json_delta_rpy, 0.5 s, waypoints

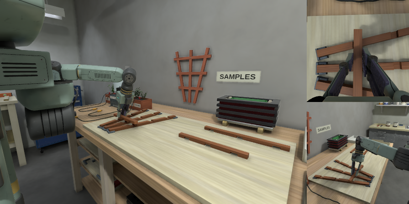R 606 232 75, 2 43 -90, 100 -3 0, 21. Base. Camera 144 -514 311, 68 70 -19, 71 -70 -2

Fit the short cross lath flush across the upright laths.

{"arm": {"position": {"x": -2.9, "y": 5.6, "z": -10.0}, "rotation": {"roll": 0.2, "pitch": 0.3, "yaw": 2.0}, "grip": 0.00}, "base": {"forward": -0.5, "left": -0.4, "turn_left": 0.0}}
